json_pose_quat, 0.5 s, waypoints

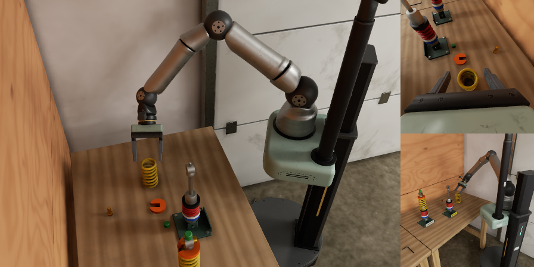R 551 261 137, -17 68 -71, 97 24 0, 80. Base. Camera 157 1212 1168, 15 -73 -67, -98 -21 0
{"arm": {"position": [0.551, 0.261, 0.137], "rotation": [0.300, -0.569, -0.728, -0.235], "gripper": 0.080}, "base": [0.000, 0.000, 0.000]}

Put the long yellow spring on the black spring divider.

{"arm": {"position": [0.552, 0.260, 0.083]}}
